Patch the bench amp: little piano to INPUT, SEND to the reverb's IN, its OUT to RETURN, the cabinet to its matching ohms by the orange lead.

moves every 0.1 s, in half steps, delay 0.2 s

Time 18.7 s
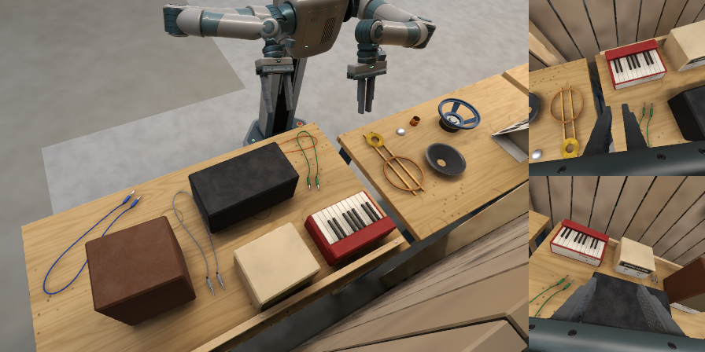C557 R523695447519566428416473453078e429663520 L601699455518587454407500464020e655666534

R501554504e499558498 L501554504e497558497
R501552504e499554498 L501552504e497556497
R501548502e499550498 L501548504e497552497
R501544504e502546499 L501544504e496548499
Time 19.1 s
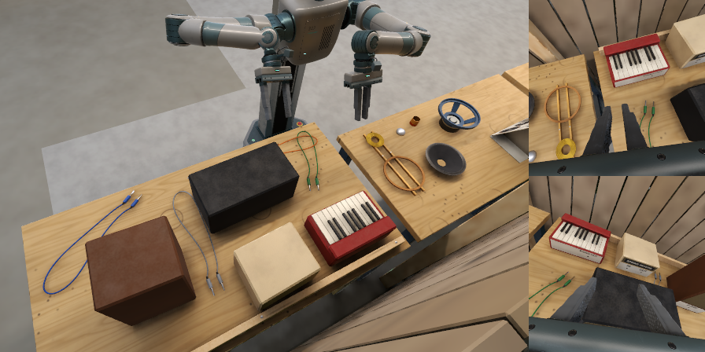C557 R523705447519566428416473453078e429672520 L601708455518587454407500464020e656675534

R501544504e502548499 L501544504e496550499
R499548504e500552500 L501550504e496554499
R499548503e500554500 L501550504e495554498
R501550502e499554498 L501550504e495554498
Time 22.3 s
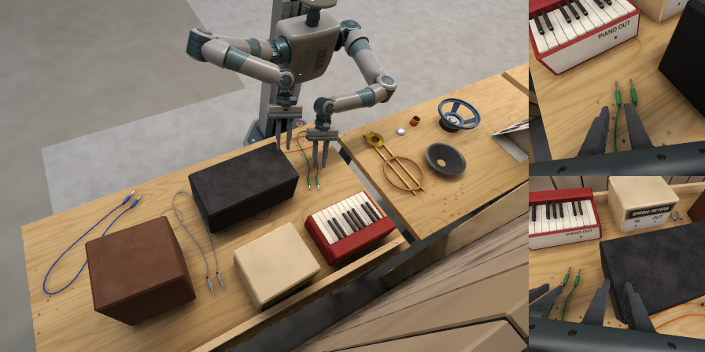C557 R532743444505583444400500492027e449676511 L576777447505583444400500492029e646728528

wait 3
L502508487
L502520468
L501532455500502500500
L503538453
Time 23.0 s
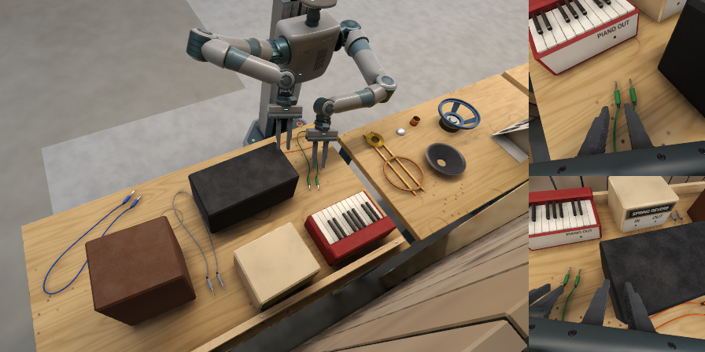C557 R532743444505583444400500492027e449676511 L576778446505583444400500492029e645729527

L502540461
L502540474
L501530489
L501518497
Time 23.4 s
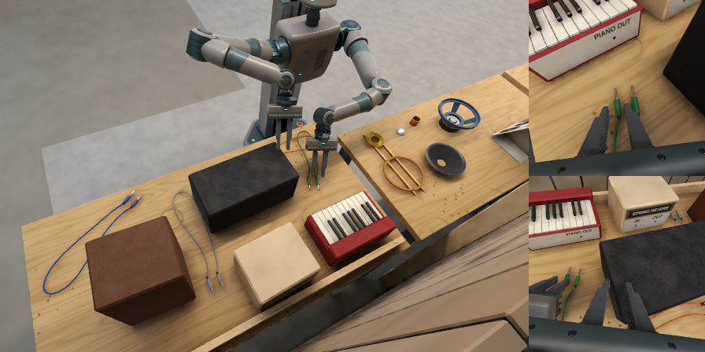C557 R532743444505583444400500492027e449676511 L576785438505583444400500492029e641733527

hold
hold
hold
L501498502500500500471
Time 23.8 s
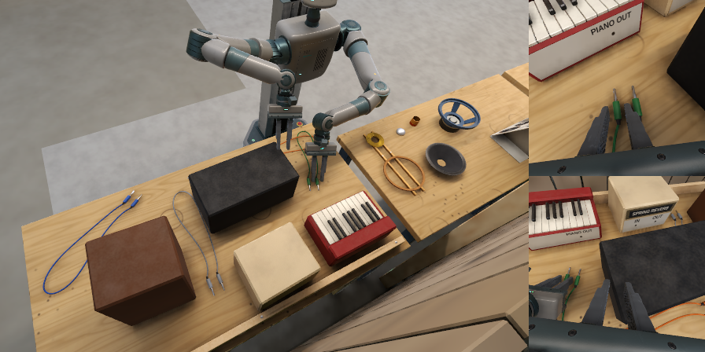C557 R532743444505583444400500492027e449676511 L576789436504583444400500493029e640735527

hold
hold
hold
L501484504
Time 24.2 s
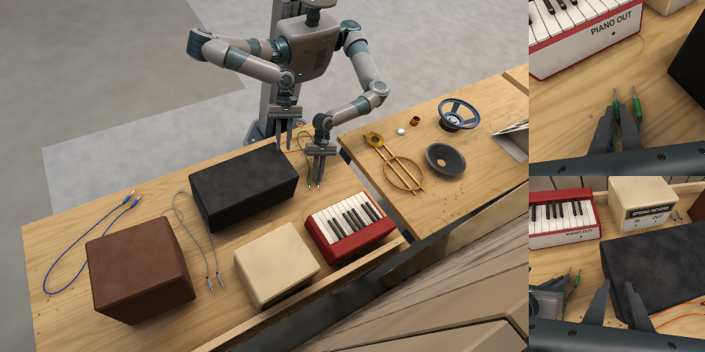C557 R532743444505583444400500492027e449676511 L576789436505583444400500492012e640735527

L506460504
L525440504
L555434506
R516498505 L585440509
R542498507 L607450510
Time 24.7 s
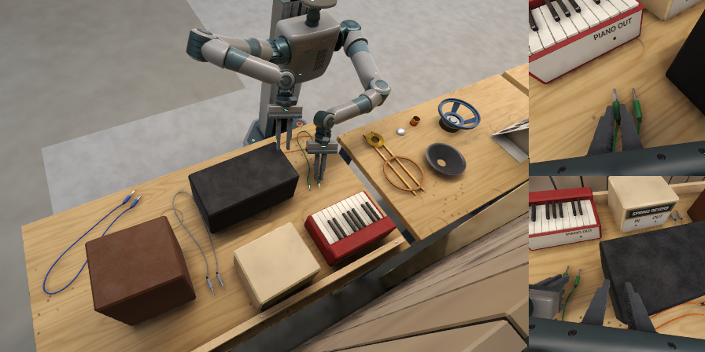C557 R531743444505583444400500492027e449676511 L578782437505583444400501493012e644730527

R577498508 L618456510
R605496510500502500500 L620462510501500502500
R616508511e620446455 L605466510
R611530510500502500500e620466450 L586472511
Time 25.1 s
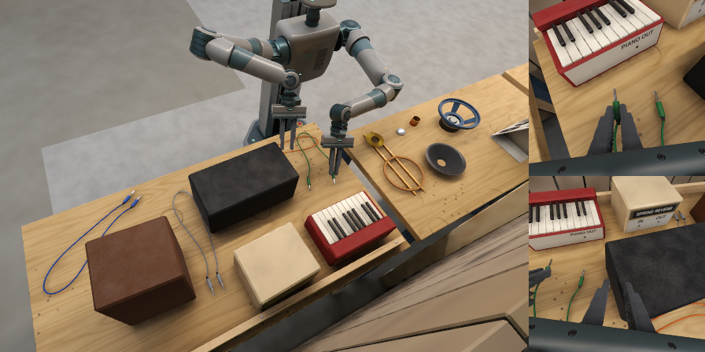C557 R540743445505583444400500492027e460669507 L596774438504583444400500493012e660727532

R590564509e597508437 L558480508
R561596506e573544428
R542616507e558560429 L507494502
R534622505e556558436
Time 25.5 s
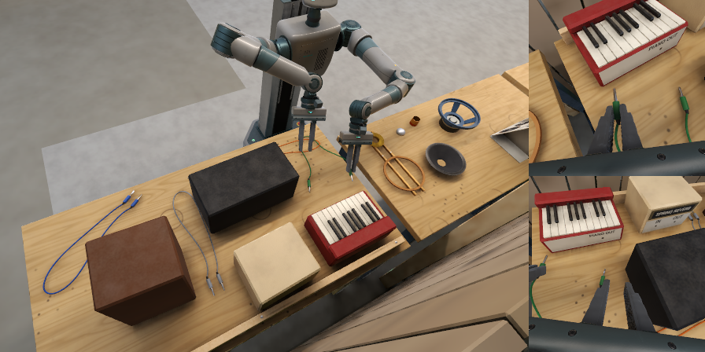C557 R558750446503583444400499493027e478667497 L611770439503583444400499493012e669725536

R530610507e556550447
R525590506500500500500e548544456
R516560505
R508530504
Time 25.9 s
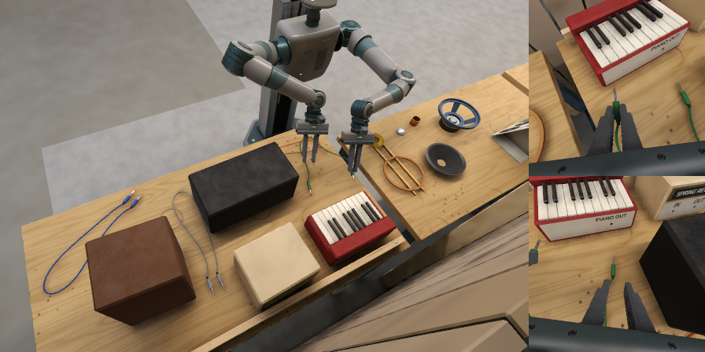C557 R564771446503583444400500493027e487676488 L611769439504583444400500493012e669725536

R503508503
hold
hold
hold
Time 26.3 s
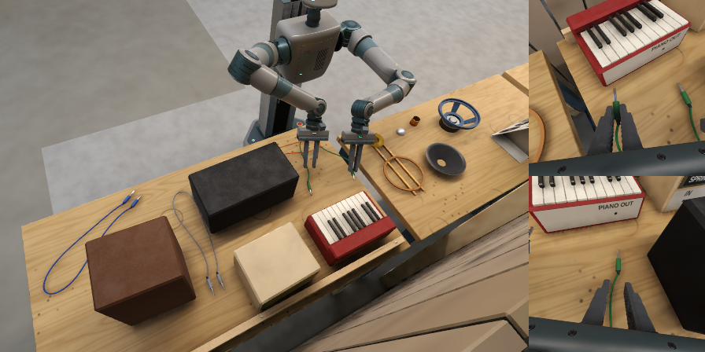C557 R565777447503583444400500494027e489678486 L611769439504583444400500493012e669725536

hold
hold
R500498500
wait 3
R502510487500498500500
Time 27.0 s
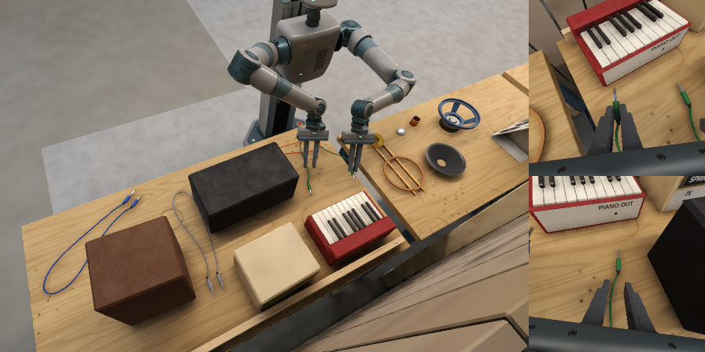C557 R565777446503583444400500493027e489678486 L611769439504583444400500493012e669725536

R504522469500496500500
R503536454500494500500
R505542452500494500500
R504544463
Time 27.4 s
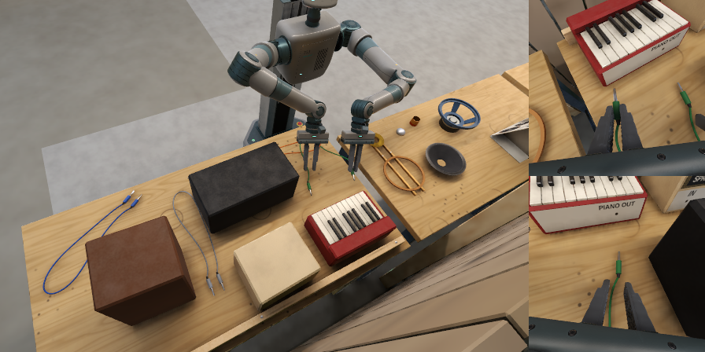C557 R566780442504583444400500492027e490681484 L611769439504583444400500493012e669725536

R502540476497498499500
R503530490
R501518497
hold
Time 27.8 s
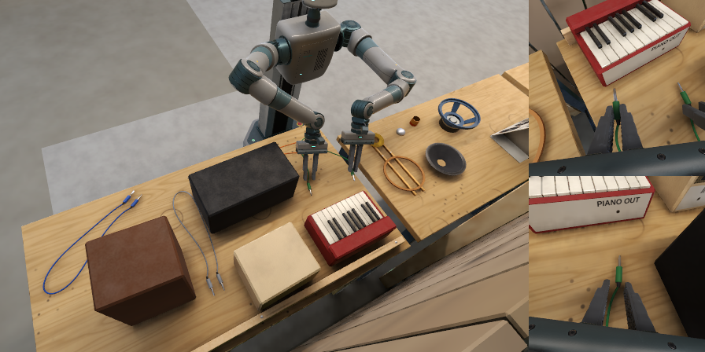C557 R566788436506583444401500490027e491686481 L611769439504583444400500493012e669725536

hold
hold
R501498502500500500472
hold
hold
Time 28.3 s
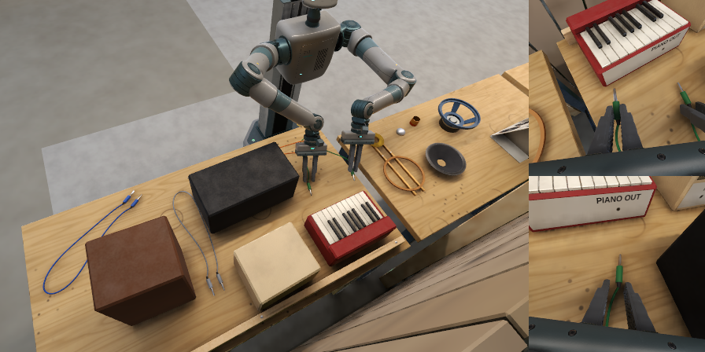C557 R566789436506583444401500490027e491687481 L611769439504583444400500493012e669725536

hold
R501494504
R501484504
R501470504
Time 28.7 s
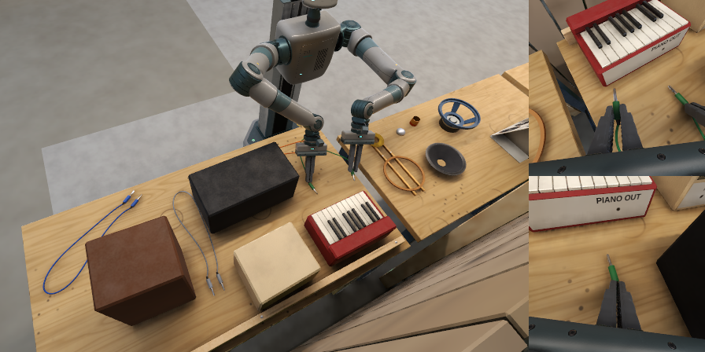C557 R566789436506583444401500490003e491687481 L611769439504583444400500493012e669725536

R501458502
R501456502
R501466502
hold
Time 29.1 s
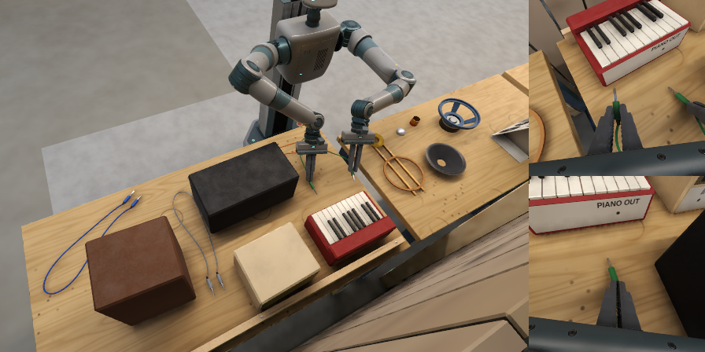C557 R566784436506583444401500490003e490684483 L611769439504583444400500493012e669725536

hold
hold
hold
R498486526500500500512
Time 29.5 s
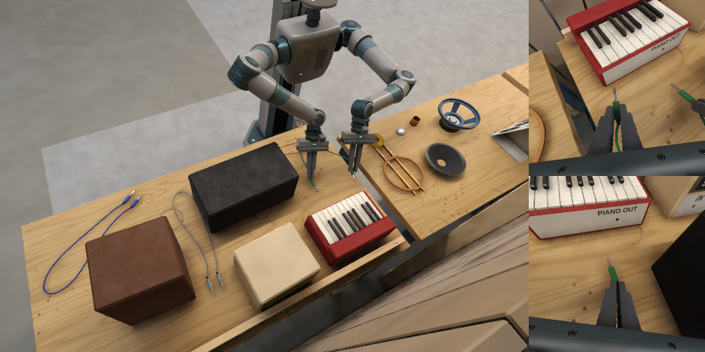C557 R566781436506583444401500490003e490682483 L611769439504583444400500493012e669725536

R495476548500500500525
R494470561
R495472559
R497482539
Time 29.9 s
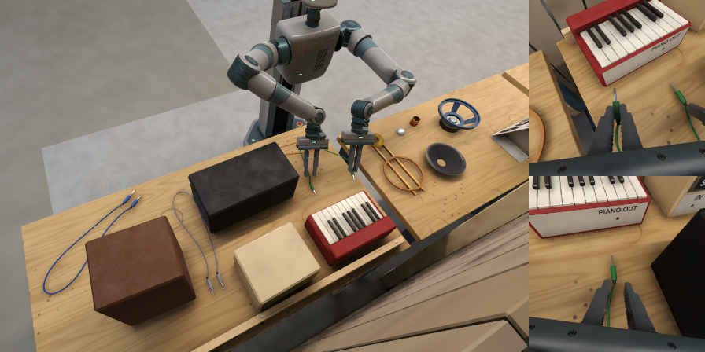C557 R566779440506583444401500490028e488680485 L611770439504583444400500493012e669725536

hold
hold
R501498504
hold
